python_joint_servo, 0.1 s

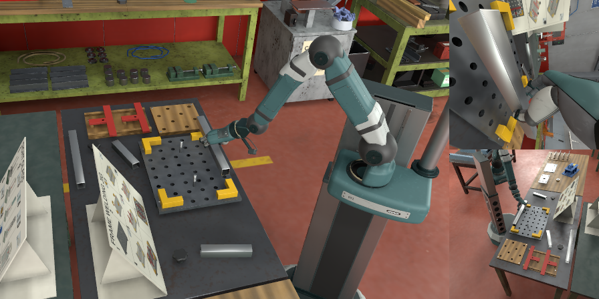R joints 93 36 123 -31 -51, 11 -557 128, -49 -38 -78, 58 -81 3, 24, tips 15 26 124, 23 65 126, 6 67 125. Torso joints 696. Base. Camera 1327 -82 1196, -75 -24 -61, -38 92 10
arm.servo_j([1.628, 0.620, 2.145, -0.546, -0.898])
arm.gripper.move(0.024)
arm.move_thumb(0.015, 0.026, 0.124)
arm.move_index(0.023, 0.065, 0.126)
arm.move_middle(0.006, 0.067, 0.125)
torso.move(0.696)
base.move(0.000, 0.000, 0.000)

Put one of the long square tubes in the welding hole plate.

arm.servo_j([1.626, 0.625, 2.151, -0.562, -0.894])
arm.gripper.move(0.010)
arm.move_thumb(0.016, 0.052, 0.115)
arm.move_index(0.021, 0.050, 0.121)
arm.move_middle(0.006, 0.055, 0.120)
